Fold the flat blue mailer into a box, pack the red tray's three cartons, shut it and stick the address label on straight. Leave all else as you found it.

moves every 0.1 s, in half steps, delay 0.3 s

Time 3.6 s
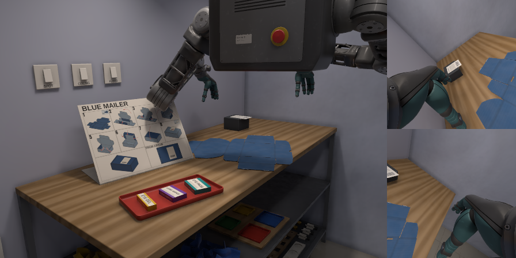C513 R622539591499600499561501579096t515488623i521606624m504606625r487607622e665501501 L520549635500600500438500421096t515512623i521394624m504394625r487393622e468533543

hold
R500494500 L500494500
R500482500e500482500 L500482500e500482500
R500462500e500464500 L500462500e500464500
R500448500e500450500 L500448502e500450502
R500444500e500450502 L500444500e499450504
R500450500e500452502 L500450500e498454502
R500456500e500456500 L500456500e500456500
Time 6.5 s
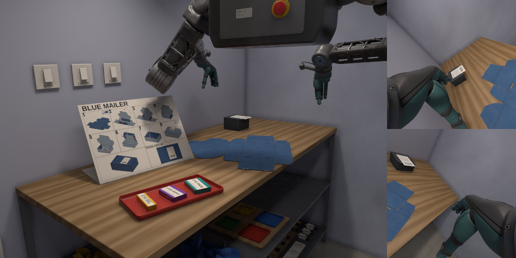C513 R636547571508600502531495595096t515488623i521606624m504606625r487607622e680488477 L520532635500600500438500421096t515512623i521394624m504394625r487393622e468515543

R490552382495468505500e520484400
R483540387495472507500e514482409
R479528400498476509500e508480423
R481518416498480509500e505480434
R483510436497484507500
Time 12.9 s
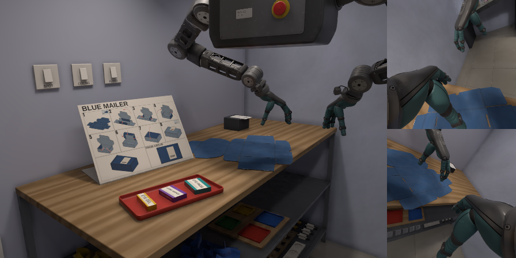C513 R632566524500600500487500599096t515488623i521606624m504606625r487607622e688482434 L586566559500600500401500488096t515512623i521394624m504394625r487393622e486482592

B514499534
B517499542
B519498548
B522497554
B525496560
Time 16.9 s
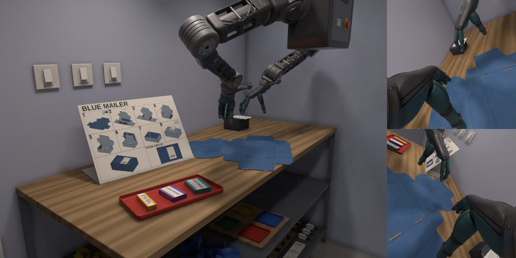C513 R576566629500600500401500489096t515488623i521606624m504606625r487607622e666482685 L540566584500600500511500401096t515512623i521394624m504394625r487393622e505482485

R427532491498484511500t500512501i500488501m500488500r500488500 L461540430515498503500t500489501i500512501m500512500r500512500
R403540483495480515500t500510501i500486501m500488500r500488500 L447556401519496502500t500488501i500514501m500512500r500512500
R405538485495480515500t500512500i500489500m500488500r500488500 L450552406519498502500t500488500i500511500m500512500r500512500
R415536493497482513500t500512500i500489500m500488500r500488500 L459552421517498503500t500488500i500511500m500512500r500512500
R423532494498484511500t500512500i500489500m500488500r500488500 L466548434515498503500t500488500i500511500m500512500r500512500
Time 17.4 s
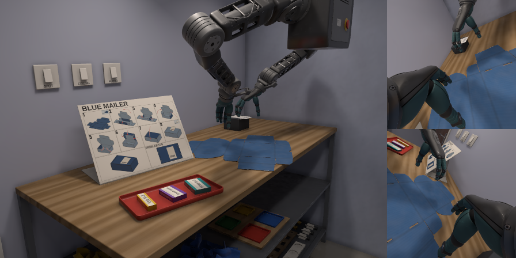C513 R566570628495600499402495482086t515496624i521596626m504598625r488598622e661485684 L535571576499600507512507401087t515504624i521404626m504402625r488402622e508481477

R427534491498486511500t500512500i500489500m500488500r500488500 L473554446513498501500t500487500i500511500m500512500r500512500
R427540491497486513500t500506500i500498500m500498500r500495500 L482574465508500500500t500493500i500502500m500501500r500505500
R433552491496486511500t500500499i500498500m500498500r500498500 L492578483t500501500i500502500m500502500r500502500e526554505
R456566495t500503500i500497500m500497500r500498500 L499552496t500500499i500502500m500501500r500502500e514538507
R479568496501496504500t500510499i500493499m500496499 Lt501486498i500510499m500507499e503512504
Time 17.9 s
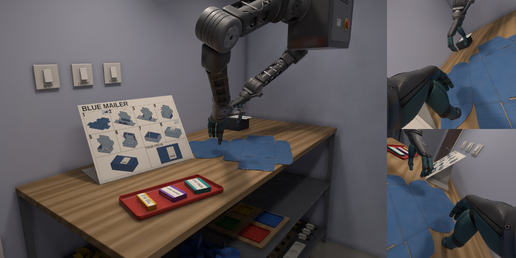C513 R545579625485599495406484469051t515513624i521579626m504580625r488579622e643492681 L526584559497598520514520403050t515486624i521421626m504420625r488420622e518480462

R497550495t500502501i500498500m500498500 Lt500498500i500502500m500501500
R500524498t500507499i500496499m500497499 Lt501487498i500508498m500505499
Rt500497500i500502500m500499500 Lt499505501i500497500m500500501
Rt500498500
Lm500499500
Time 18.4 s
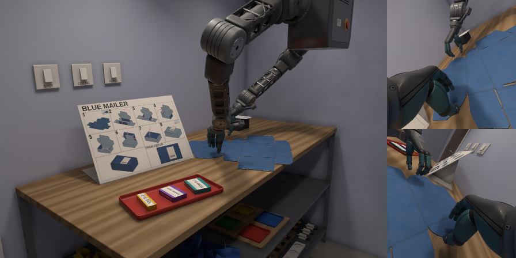C513 R537593624481598492409479463042t515519624i521575625m504577625r488577622e634500674 L525593558497598520513521403040t516479624i521426625m504423625r488423622e522487462

hold
R500500500
R502512498 L504512501
R505528493 L511526504
R506532489 L516530507
R503524485 L513522512
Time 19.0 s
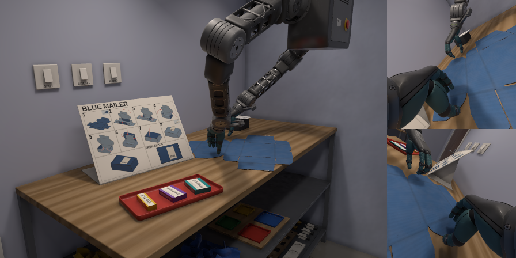C513 R537594624481598493409479464044t515517624i521576625m504576625r488577622e634501673 L525593558497598520513521403044t515483624i521424625m504424625r488423622e521487462

R500512482 L510512518
R501508473 L511504524
R503508465 L516504527
R504508462t504501500 L520504528t502498500
R506508472 L517504523t503497500
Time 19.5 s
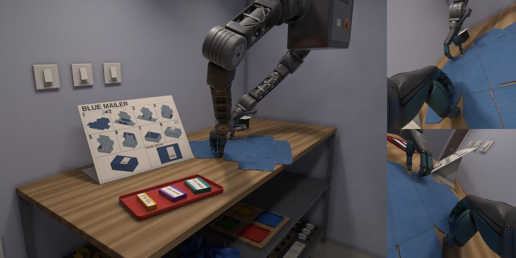C513 R538598621481598493409480464045t513516624i521576625m504576625r488577622e634505670 L528598561497598520513520403046t514484624i521424625m504424625r488423622e523492464

R505506487498500500500t505501501
Rt506500501 Lt504497500
hold
Rt506499501 Lt504498500
R511506506t506498501 L512504508
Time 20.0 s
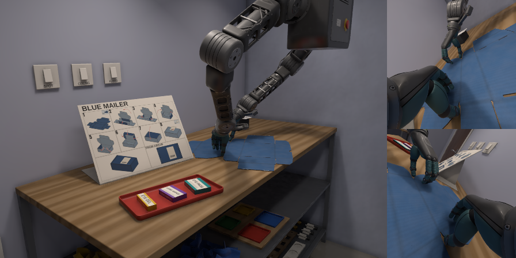C513 R538598615481598493409480463043t512519624i521576625m504576625r488577622e634508668 L530598566497598520513520403045t513483624i521424625m504424625r488423622e521494468

R528506529 L526504529
R549504547 L542504546
R564504550500502500500t502495500 L549504551502502500500e495526536
R572504532500504500500t499494500 L548506535502504500500t503500501e497520527
R578504504500506500500t498494500 L542506514502506500500t503500501
R583504489500508500500t497495500 L543506501500506500500
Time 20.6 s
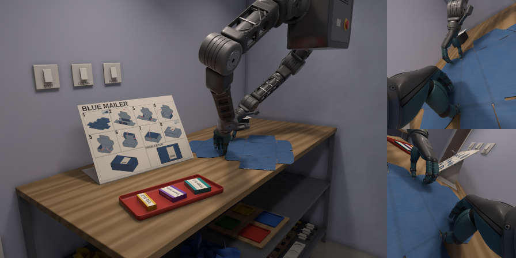C513 R542598619481598492409479463040t520521625i521576625m504576625r488577622e638506670 L533598570497598520513520403043t515482624i521424625m504424625r488423622e520496471

R588504482500508500500t497495500e591514485 L547506498500508500500
R588506482500508500500e590510481 L547506498500508498500t503504500
R588506480500508500500e589508475 L545508499502508498500
R587506478500508500500t500495501 L547508498502508500500t503506501
R587506476500508500500t500494501 L549508498500508500500t504506501
